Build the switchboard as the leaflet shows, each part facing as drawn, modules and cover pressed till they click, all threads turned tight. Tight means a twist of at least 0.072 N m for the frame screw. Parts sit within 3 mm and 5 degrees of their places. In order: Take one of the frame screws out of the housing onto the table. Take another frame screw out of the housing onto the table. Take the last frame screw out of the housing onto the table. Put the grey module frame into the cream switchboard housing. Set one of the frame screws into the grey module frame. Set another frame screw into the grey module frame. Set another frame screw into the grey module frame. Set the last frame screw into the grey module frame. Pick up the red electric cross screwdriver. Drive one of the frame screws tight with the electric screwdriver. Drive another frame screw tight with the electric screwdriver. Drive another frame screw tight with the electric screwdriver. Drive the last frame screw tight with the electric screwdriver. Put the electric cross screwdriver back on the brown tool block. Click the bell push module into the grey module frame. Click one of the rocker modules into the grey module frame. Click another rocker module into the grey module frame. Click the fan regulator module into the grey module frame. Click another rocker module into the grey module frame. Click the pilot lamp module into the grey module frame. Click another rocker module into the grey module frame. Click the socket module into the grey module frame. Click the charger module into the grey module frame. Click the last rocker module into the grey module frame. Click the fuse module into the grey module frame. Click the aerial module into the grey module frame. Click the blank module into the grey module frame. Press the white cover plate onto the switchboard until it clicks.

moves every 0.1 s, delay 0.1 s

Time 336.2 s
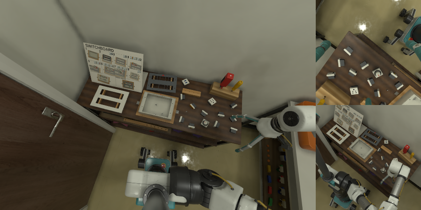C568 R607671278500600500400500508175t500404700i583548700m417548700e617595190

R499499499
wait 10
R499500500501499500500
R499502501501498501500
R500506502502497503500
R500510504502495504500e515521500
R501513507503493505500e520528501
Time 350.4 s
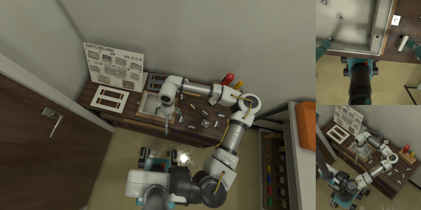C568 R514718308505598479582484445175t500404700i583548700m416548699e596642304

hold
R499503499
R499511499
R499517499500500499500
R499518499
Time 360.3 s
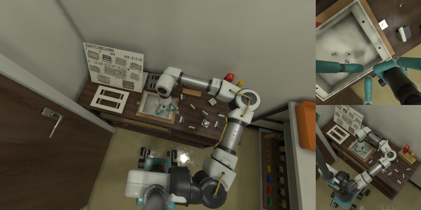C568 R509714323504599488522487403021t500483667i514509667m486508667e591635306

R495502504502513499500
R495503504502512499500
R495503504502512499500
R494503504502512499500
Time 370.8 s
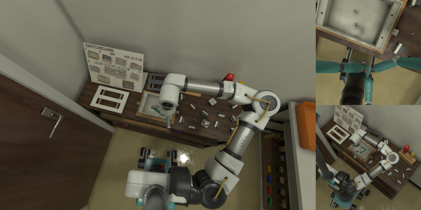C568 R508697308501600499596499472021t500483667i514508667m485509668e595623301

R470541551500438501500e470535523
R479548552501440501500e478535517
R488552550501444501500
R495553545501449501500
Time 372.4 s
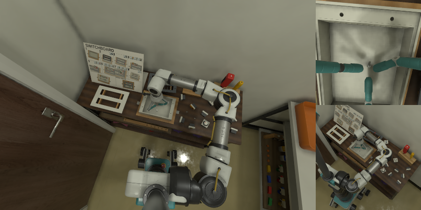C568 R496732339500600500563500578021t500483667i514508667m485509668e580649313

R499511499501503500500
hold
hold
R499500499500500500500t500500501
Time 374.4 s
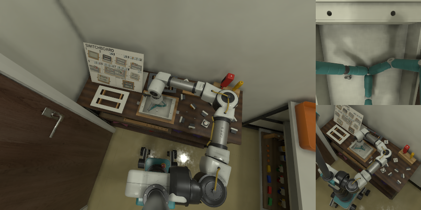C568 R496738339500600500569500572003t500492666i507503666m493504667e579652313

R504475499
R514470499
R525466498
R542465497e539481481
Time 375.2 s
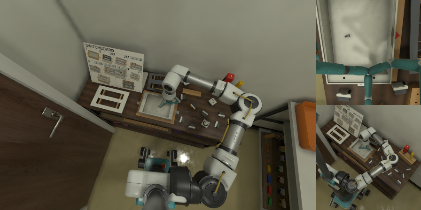C568 R518720338500600501569500572003t500492666i507504667m493504667e597642304

R578495494e554502454
R578503494
R577509494
R575518494
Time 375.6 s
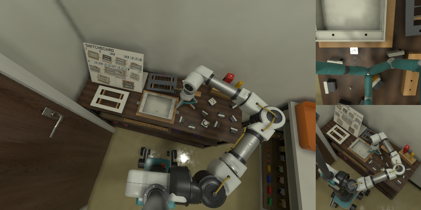C568 R544719337499600501569500573003t500492666i507504667m493504667e616642289

R572526495
R564537495
R554544496
R537544497e512514480
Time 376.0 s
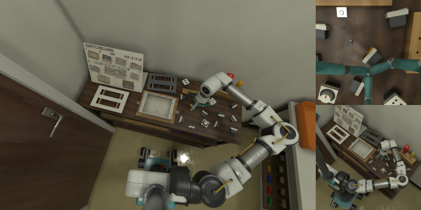C568 R567728336499600500569500572003t500492666i507504667m493504667e628648273

R521538498
R508527499
R502517499
hold
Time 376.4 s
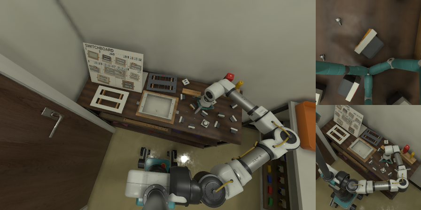C568 R575741335500600500569500573003t500492666i507504667m493504667e631651268

Rt500501500i497500499m503498498
Ri499500500m501499500
R498499499t500499500i501500500m499500500
Ri501500500m499501500
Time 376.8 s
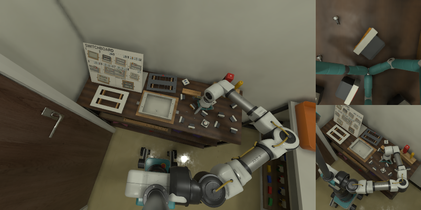C568 R575742335500600500569500572004t500492667i507504667m492504668e631652268

Rt500498500i502501500m498501500
Rt500497500i502502500m498501500
Rt500494500i506504500m495503500
Rt500494501
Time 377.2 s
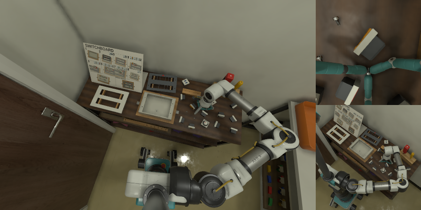C568 R575742335500600500569500572010t500489666i509505667m490505668e631652268

Ri504502500
hold
Rt500499500m499501500
hold
Rt500499501
Rt500499500
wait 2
R499489499
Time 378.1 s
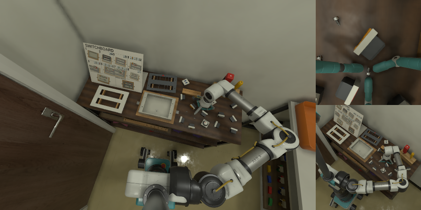C568 R575742335500600500569500572021t500483667i514508667m485509668e631652268

R496477499
R488463499
R477454498500499500500
R460451498500492500500
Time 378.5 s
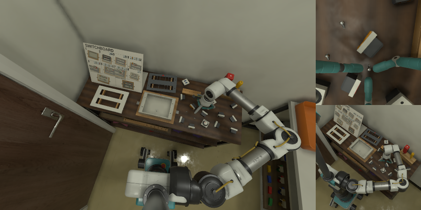C568 R573735335500600500569500572021t500483667i514508667m485509668e631651268

R446453497500483500500e481481529
R434460496500472499500
R428467495499464499500
R424475495499457500500
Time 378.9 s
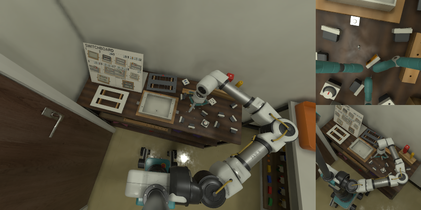C568 R555720335500600501552499586021t500483667i514508667m485509668e626645276

R422482495499454500500
R420489495500452500500e453493546
R420496495500451500500e448495545
R420503495500450501500e445500542
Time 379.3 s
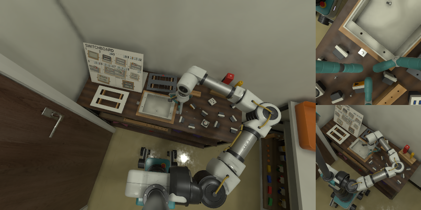C568 R530714333501600500501500600021t500483667i514508667m485509668e611641293

R422511495500451501500e443506539
R428521495500458501500
R437530495500468501500
R456532497500481500500
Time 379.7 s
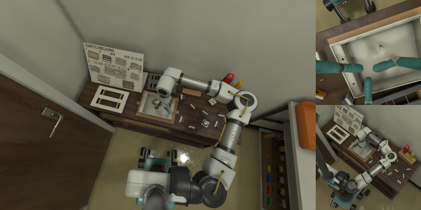C568 R507718331501600500453500588021t500483667i514508667m485509668e592641307

R474530497
R489519499
hold
R499502499501500501500
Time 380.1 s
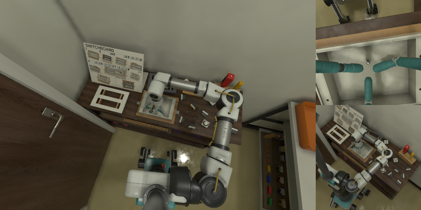C568 R496728330501600500439501579021t500483667i514508667m485509668e582647312

hold
hold
hold
R499508499500497500500
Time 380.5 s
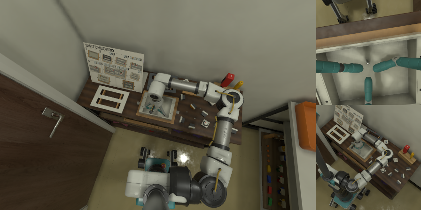C568 R496729330500600500439500579021t500483667i514508667m485509668e582648312

R499518499500495500500
R499524499500494500500
R498523499500496500500
R498517499
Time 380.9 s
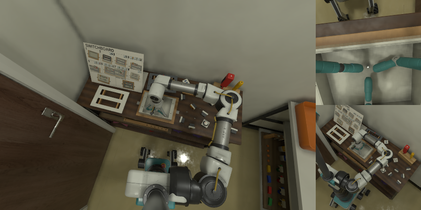C568 R496734330500600500435500576021t500483667i514508667m485509668e582650312

R499511499500499500500
R500505499
hold
R499500499
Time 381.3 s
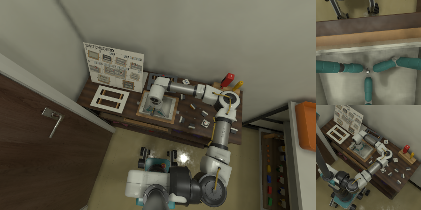C568 R496738330500600500434500575021t500483667i514508667m485509668e582653312

Rt500502501i498499500m503498500
Rt500504501i496498500m505497500
Rt500504501
Rt500505500i496498500m505497499
Rt500505500i496497500m505497500
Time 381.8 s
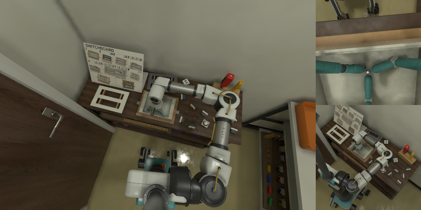C568 R496738330500600500434500575013t500487667i511506667m490506668e582653312

Rt500505500i496497500
Rt500501501i499500500m504498500
Rt500501499i498499498m502499498
Rt500503497i495497496m504497496
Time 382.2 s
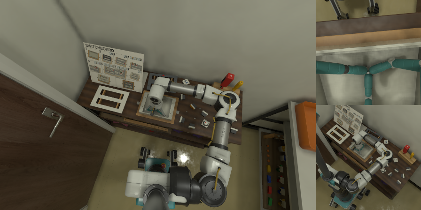C568 R496738330500600500434500575005t500491667i508505668m493504668e582653312

Rt500503498i495497497
Ri496498498
Ri497498499
hold
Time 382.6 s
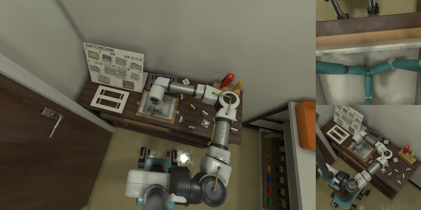C568 R496739330500600500434500575004t500491666i507505666m494504667e582653312

hold
R499494499
R500489499
R501481499
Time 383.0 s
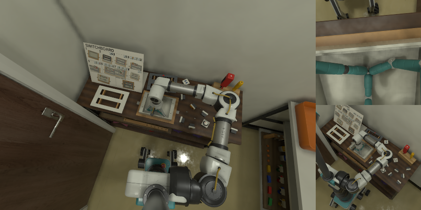C568 R496738330500600500434500575004t500491666i507505666m494504667e582653312

R505476500
R514471502
R524469503
R532474505
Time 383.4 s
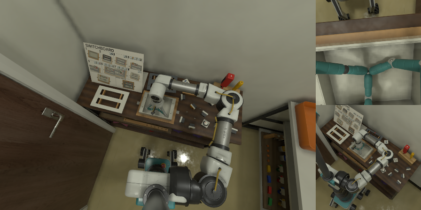C568 R498731330500600500434500575004t500491666i507505666m494504667e584650311

R535481505
R535487505e528491484
R535489505e528492483
R536492505e528495482
